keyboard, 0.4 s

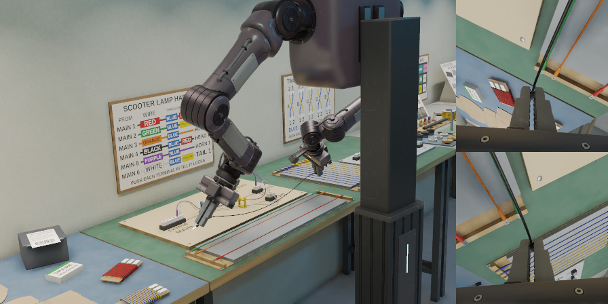R 295 567 1937, 19 81 55, -57 -37 73, 4. L -107 567 1498, -55 80 -25, 77 37 -52, 4. Base. Camera 1442, -1 24 97, 100 5 0

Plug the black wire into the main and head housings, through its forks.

R> a14 r20 w21 i3 e4 j16 x4 L> a12 r19 w24 i14 q4 j5 x4
